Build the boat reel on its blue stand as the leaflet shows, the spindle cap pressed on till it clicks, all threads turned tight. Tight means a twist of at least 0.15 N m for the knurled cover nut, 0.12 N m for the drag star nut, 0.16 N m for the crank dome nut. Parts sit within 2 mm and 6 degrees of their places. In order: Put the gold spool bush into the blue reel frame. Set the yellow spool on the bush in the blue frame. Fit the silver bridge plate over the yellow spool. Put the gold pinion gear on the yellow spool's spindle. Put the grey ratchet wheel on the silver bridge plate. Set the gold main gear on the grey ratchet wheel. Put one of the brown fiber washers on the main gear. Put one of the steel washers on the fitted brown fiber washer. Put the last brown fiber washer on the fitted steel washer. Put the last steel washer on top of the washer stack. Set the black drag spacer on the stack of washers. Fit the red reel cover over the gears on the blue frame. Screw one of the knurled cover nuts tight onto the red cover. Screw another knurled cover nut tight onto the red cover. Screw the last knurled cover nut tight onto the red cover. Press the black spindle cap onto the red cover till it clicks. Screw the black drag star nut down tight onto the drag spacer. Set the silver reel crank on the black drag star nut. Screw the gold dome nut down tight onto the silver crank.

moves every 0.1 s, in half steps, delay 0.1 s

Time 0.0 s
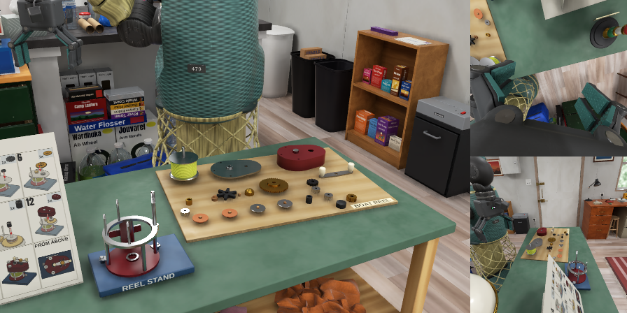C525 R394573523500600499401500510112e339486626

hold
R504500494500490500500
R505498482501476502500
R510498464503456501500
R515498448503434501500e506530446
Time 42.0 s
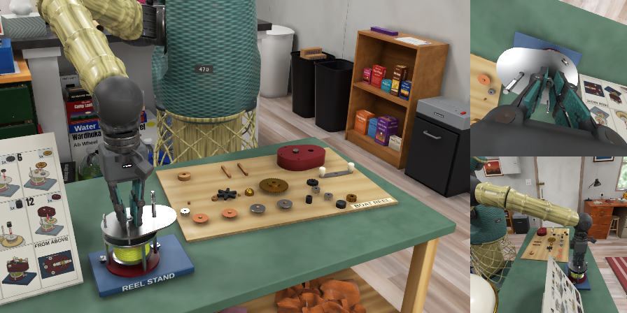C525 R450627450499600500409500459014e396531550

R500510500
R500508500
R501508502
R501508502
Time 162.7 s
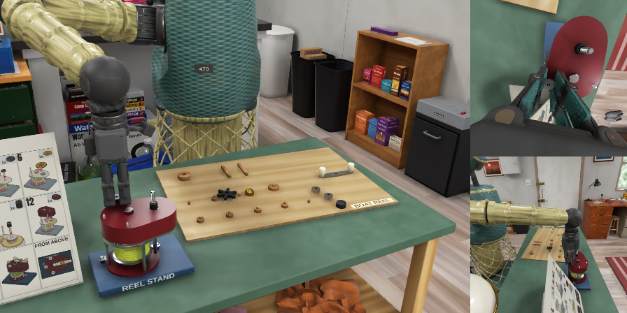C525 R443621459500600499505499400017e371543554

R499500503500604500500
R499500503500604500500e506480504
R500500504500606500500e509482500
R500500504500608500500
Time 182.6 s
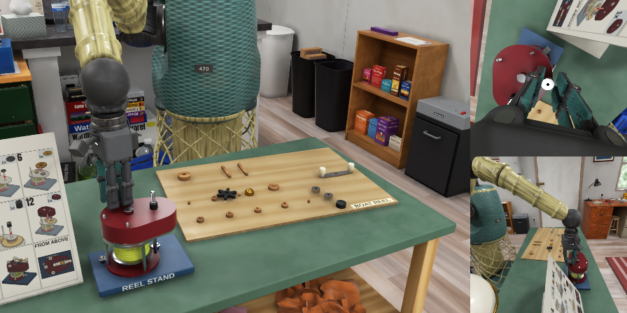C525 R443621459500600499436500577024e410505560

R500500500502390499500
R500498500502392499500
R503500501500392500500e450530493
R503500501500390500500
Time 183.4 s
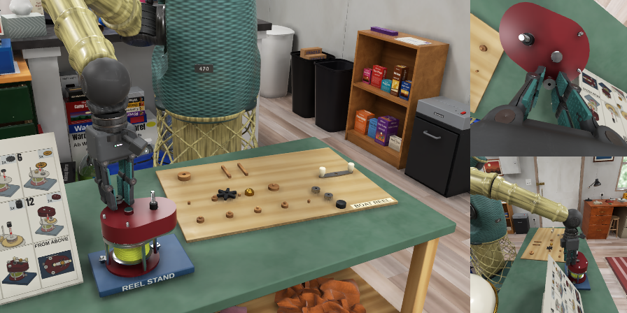C525 R443621459500600499428499431024e391517557

R498500501500390500500e466534494
R503500501500390500500
R503500501500390500500
R500498500500390500500e476530496
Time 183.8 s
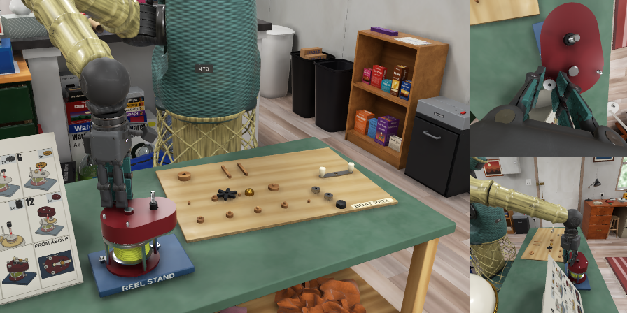C525 R443621459500600499511499401024e382525556

R500500500500392500500
R500500500500392500500
R503500501500392500500e480528496
R503500501500400500500
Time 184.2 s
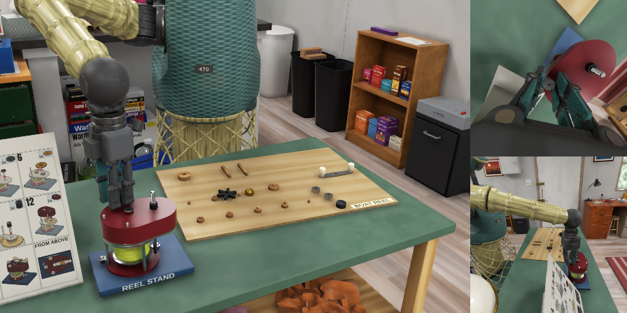C525 R443621459500600499573500432024e379529556

R500500500500426500500
R500500500500454500500
R501498502500478500500
hold
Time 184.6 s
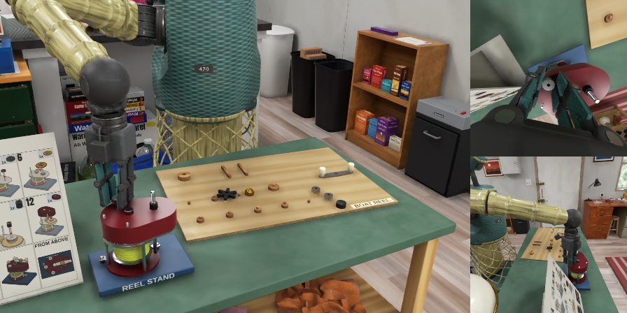C525 R443621459500600499597500474024e376533555

hold
R502500499500500500484
hold
hold
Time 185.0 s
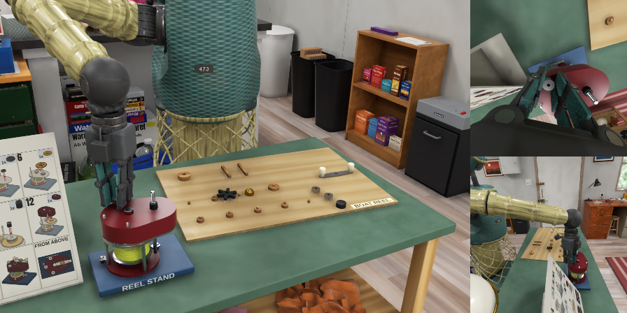C525 R443621459500600499597500475016e376533555

R501498502
R501498502500510500500e497504499
R501498502500550500500e503494501
R501498502500588500500
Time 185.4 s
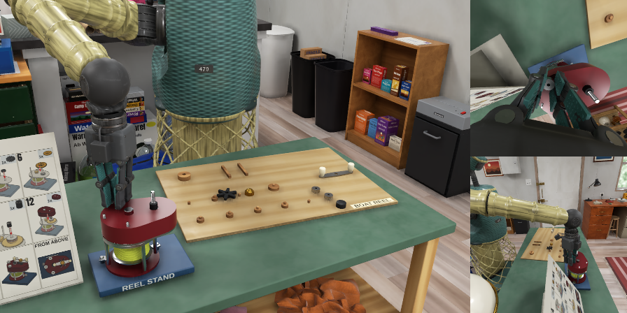C525 R443621459500600499595500468016e376534555

R501498502500604500500e517474503
R501498502500606500500
R501498502500608500500e520474504
R501498502500608500500
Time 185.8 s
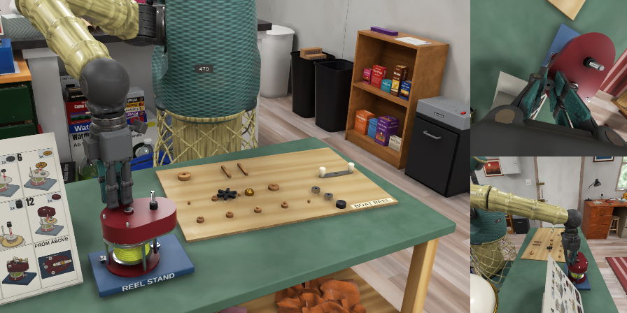C525 R443621459500600499538499407016e380527556

R501498502500608500500e521474503
R499498503500608500500
R499498503500608500500
R500498504503610501500e531470505
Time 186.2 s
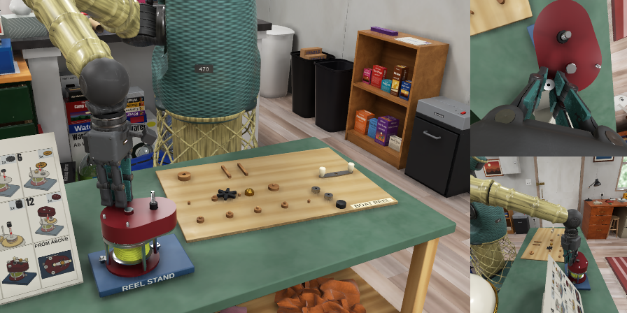C525 R443621459500600499460499408016e385521557

R500498504503614501500
R500498504501614502500e536470505
R500498504501614502500
R500498504500612500500
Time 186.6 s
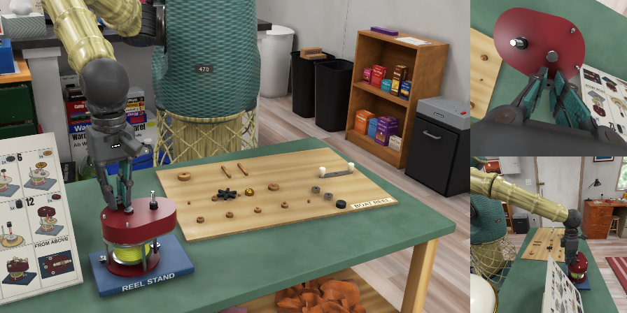C525 R443621459500600499409500459016e391517557

R500500504500612500500e543470506
R500500504503614501500
R500500504503614501500
R500500504501612502500e554472506
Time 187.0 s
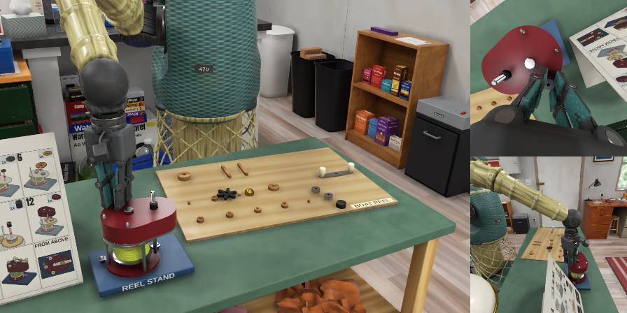C525 R443621459500600499408501540016e400510559

R500500504501612502500
R500500504503614501500
R500500504503614501500e561482507
R500500504501612502500
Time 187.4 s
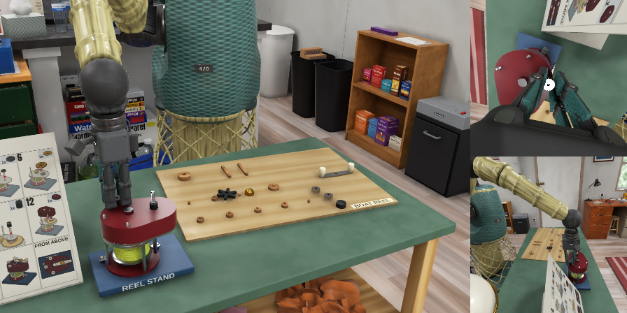C525 R443621459500600499468501595016e411505560

R499500503501612502500
R499500503501614502500e563490508
R499500503501614502500
R499500503501612502500
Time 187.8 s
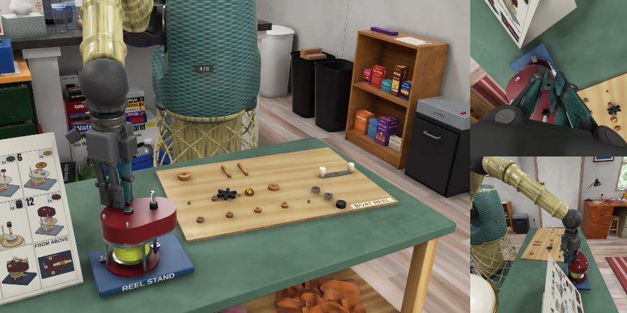C525 R443621459500600499549501587016e424502561

R499498503501600502500
R499498503501582502500e546502505
R499498503501550502500
R497498504501520502500
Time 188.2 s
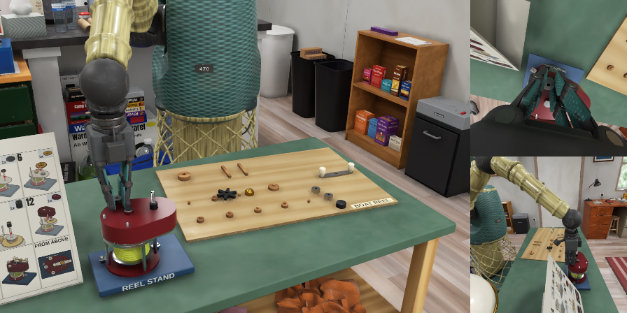C525 R443621459500600499592500538016e436502563

hold
hold
R501498502500500500500
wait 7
R501498502500500500510
